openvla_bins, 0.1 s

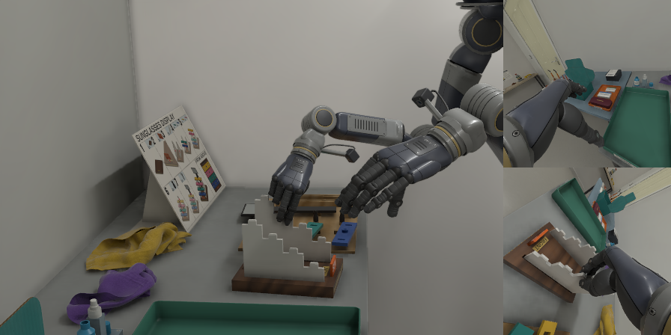R 75 111 1551, -32 90 28, -24 21 -95, 2, tips 16 37 125, 24 53 126, 6 54 126, -10 43 56, -22 42 51. L 181 60 1061, -44 84 33, 75 15 64, 96, tips 15 12 123, 21 -106 124, 4 -106 125, -13 -107 122, -28 -104 102. Base. Camera 1438, -4 -97 -26

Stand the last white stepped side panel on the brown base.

129 130 128 128 128 128 0 128 128 128 128 128 128 128 128 128 128 128 128 128 128 128 128 128 128 128 128 128 255 128 128 128 128 128 128 128 128 128 128 128 128 128 128 128 128 128 128
